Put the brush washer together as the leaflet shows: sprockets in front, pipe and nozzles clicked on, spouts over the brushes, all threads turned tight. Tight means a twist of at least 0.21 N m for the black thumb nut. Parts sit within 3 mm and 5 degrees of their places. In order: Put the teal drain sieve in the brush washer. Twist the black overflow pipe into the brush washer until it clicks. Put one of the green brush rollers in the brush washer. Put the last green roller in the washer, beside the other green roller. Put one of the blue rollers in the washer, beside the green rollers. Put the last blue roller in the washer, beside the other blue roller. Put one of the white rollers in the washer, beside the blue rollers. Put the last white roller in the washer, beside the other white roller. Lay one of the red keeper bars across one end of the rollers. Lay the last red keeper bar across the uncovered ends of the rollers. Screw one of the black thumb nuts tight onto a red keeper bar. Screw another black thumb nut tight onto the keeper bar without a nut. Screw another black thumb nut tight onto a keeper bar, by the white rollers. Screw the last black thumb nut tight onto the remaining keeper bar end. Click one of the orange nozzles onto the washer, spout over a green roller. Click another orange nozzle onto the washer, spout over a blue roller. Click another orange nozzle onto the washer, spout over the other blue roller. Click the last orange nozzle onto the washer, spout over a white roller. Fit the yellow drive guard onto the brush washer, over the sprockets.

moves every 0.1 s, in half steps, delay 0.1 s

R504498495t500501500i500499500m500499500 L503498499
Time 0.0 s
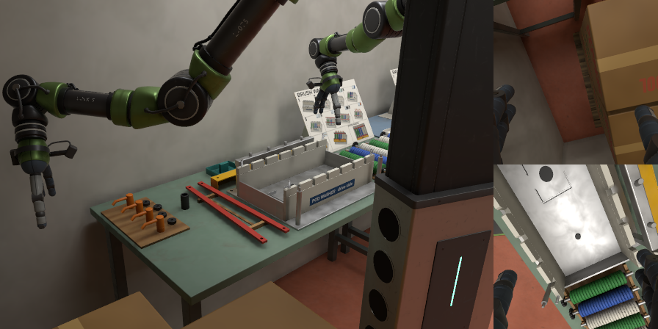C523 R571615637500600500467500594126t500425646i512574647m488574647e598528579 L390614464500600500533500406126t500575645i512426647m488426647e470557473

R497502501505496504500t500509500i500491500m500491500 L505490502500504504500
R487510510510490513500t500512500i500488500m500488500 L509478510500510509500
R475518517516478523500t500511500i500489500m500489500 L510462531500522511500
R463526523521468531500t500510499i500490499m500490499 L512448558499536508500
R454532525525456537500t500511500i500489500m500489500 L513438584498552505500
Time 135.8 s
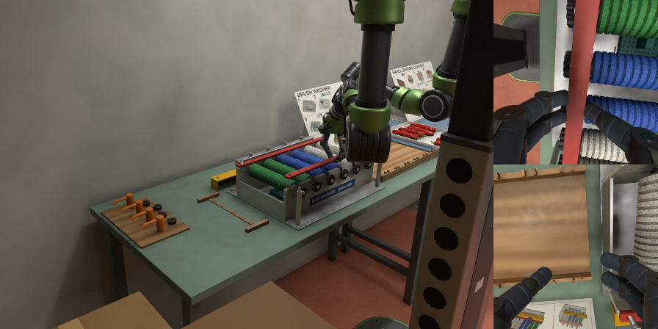C523 R609639670500600500425500434053t500465645i512535647m488535647e651592592 L572641600505600495434507575012t500515644i512486646m488486646e572592504

L499512497
L499514497
L501512498
L501514498
L501514498
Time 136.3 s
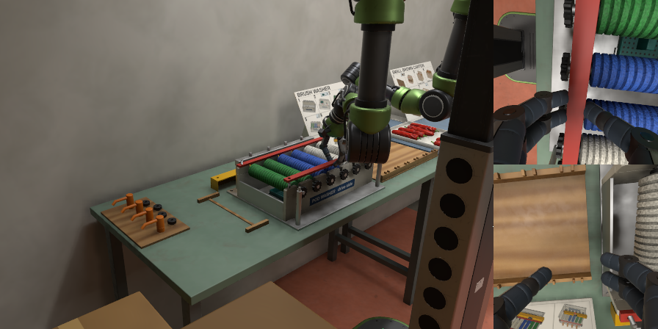C523 R609639670500600500425500434053t500465645i512535647m488535647e651592592 L572644600504600495434506575012t500515644i512486646m488486646e572592504

L501514498
L501514498t500475488i500524488
L501514498
L501514498
L501514498
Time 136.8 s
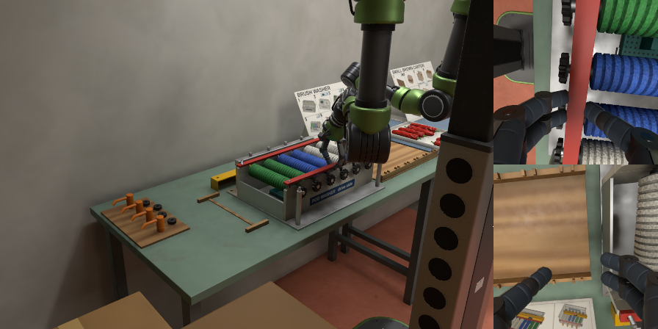C523 R609639670500600500425500434053t500465645i512535647m488535647e651592592 L572647600504600495434506575012t500516644i512486646m488486646e572592504

L501514498
L501514498
L501512498
hold
L501504498
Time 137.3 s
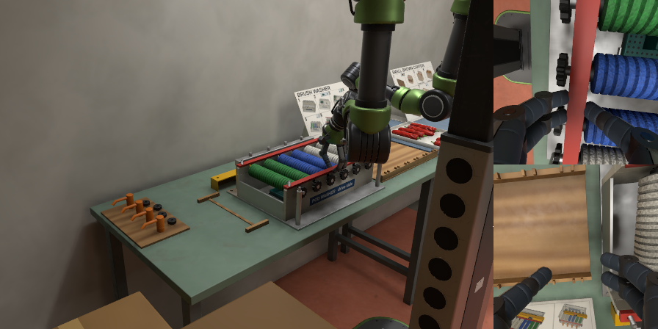C523 R609639670500600500425500434053t500465645i512535647m488535647e651592592 L572650600504600495434506575012t500516644i512486646m488486646e572592503

hold
L501498498
hold
hold
hold
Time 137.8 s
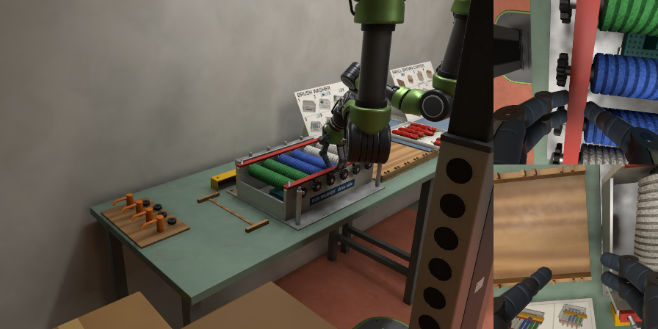C523 R609639670500600500425500434053t500465645i512535647m488535647e651592592 L572650600504600495434506575012t500516644i512486645m488486646e572592504

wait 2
L501500498t500478490i500520491m500520491
Lt500490497i500509497m500509497
Lt500501500i500499500m500499500
Lt500502500i500498500m500498500
Lt500502499i500497500m500497500
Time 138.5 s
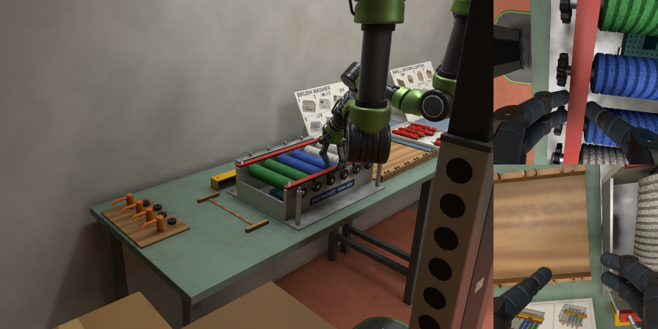C523 R609639670500600500425500434053t500465645i512535647m488535647e651592592 L572650600504600495434506575017t500518645i512485646m488485646e572592504

Lt500503500i500496500m500496500
Lt500503500
Lt500502500i500497500m500497500
L501498498t500502500i500497500m500497500
L493482495500498500500t500502501
L484464493t500504501i500495501m500496501
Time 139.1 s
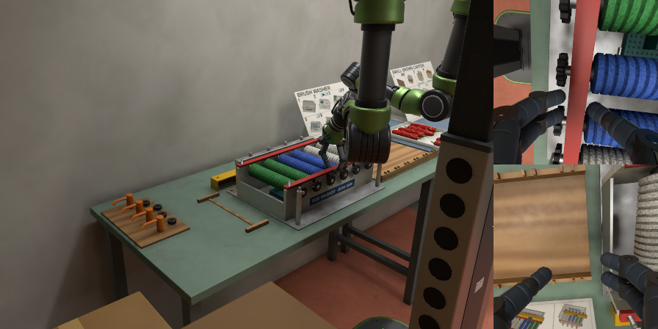C523 R609639670500600500425500434053t500465645i512535647m488535647e651592592 L572650600504600495434506575025t500522644i512480646m488480646e572592503

L456450485500494500500t500504501m500496501
L425448476502492501500
L390460462502486501500m500498500
L362474452501482503500
L346490447501478503500
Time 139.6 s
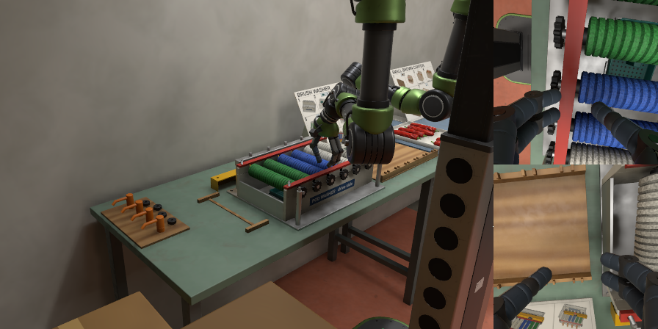C523 R609639670500600500425500434053t500465645i512535647m488535647e651592592 L559641596504600496430506571033t500526646i512476647m488476647e574592499

L339502444500474504500
L336512445500472504500
L334520444500470504500
L334526444500468504500
L336530445500466504500
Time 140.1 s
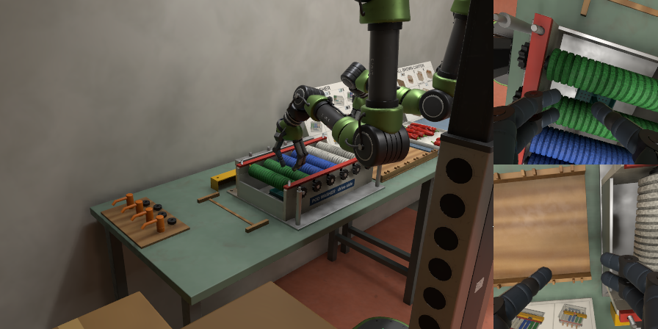C523 R609639670500600500425500434053t500465645i512535647m488535647e651592592 L527642586504600497418505558033t500526646i512476647m488475647e580592502

L337534443500464504500
L336536445500464504500
L337536443500464504500
L338538446502464505500
L338540446502466505500
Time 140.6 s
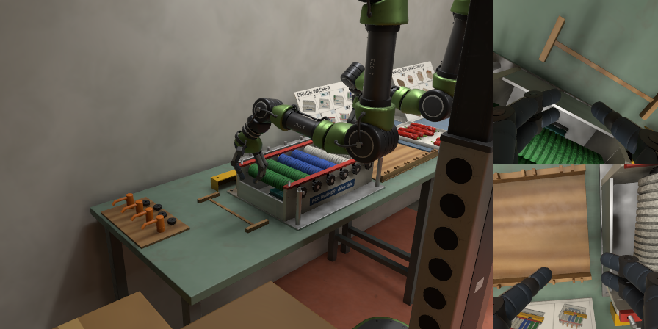C523 R609639670500600500425500434053t500465645i512535647m488535647e651592592 L494650575503600499407503536033t500526646i512476647m488475647e573593513

L338542446500468504500
L342540447500470504500
L350538449500474504500
L361536454500478504500
L374532458500482504500
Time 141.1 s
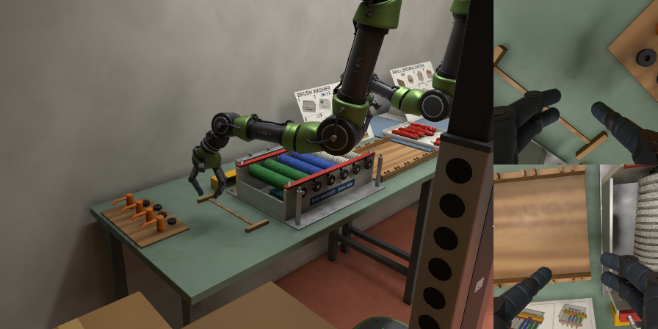C523 R609639670500600500425500434053t500465645i512535647m488535647e651592592 L463658564502600500401502516033t500526646i512476647m488475647e553590523

L391526465501486503500
L408520470501488503500
L425514476
L444510479499494502500
L463504486
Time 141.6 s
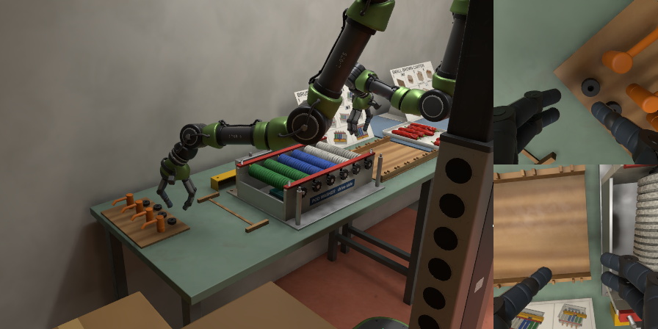C523 R609639670500600500425500434053t500465645i512535647m488535647e651592592 L442663558501600501400501507033t500526646i512476647m488475647e537585526

hold
hold
hold
hold
hold
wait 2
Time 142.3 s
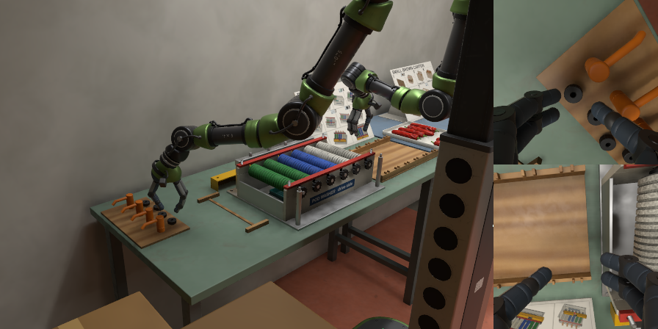C523 R609639670500600500425500434053t500465645i512535647m488535647e651592592 L439664556500600500400500506033t500526646i512476647m488475647e534583527

L504498502
hold
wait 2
L502512501
L501526503
L503540503
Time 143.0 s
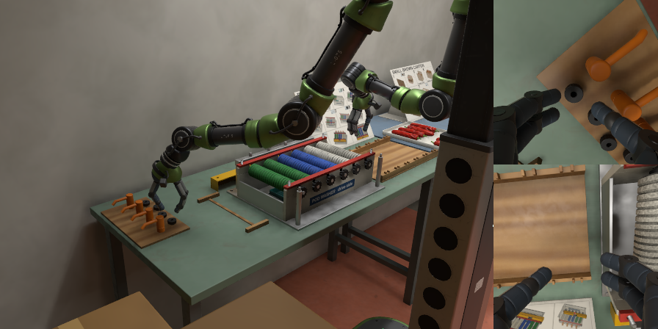C523 R609639670500600500425500434053t500465645i512535647m488535647e651592592 L439665557500600500400500506033t500526646i512476647m488475647e534583527

L502546505500502500500
L501544503
L502538501
L502530501
L503522499
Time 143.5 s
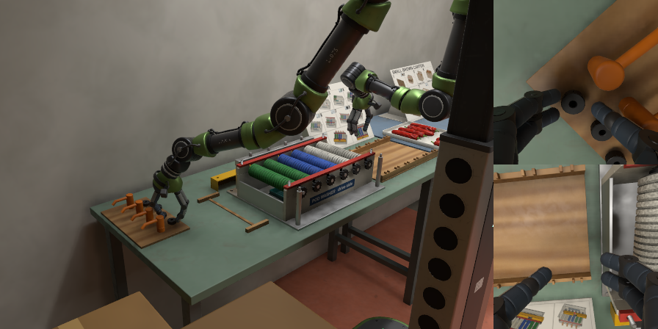C523 R609639670500600500425500434053t500465645i512535647m488535647e651592592 L439674557501600500400501507033t500526646i512476647m488475647e529580529

hold
hold
hold
Lt500496500i500505500m500504500
Lt500490500m500510500
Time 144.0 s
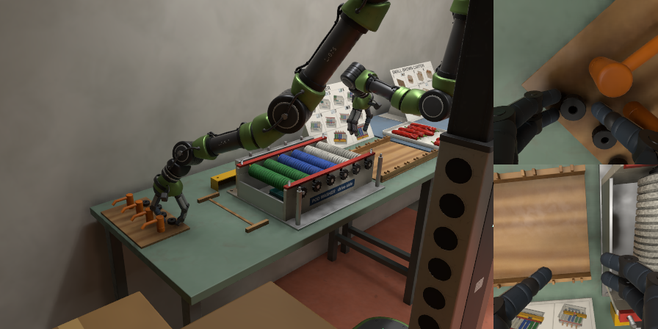C523 R609639670500600500425500434053t500465645i512535647m488535647e651592592 L439676557500600500400500507032t500525646i512476647m488476647e528580529

Lt500495500i500505500m500507500
Lt500495500i500506500m500505500
Lt500500499i500506500m500500499
Lt500495499i500502499m500503499
Lt500491497i500504498m500507498
